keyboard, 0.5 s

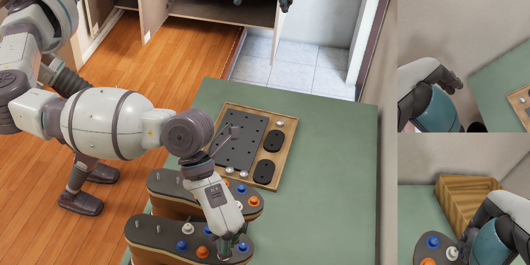R 48 842 558, 1 100 -1, 41 -1 -91, 0, tips 30 55 100, 26 60 153, 8 54 93. L 186 705 1304, 0 100 0, -97 0 26, 119, tips 22 14 152, 30 -130 154, 6 -130 154. Base. Camera 1052, 0 69 73, 100 0 0

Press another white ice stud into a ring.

R> a1 f26 q1 index -1 4 2
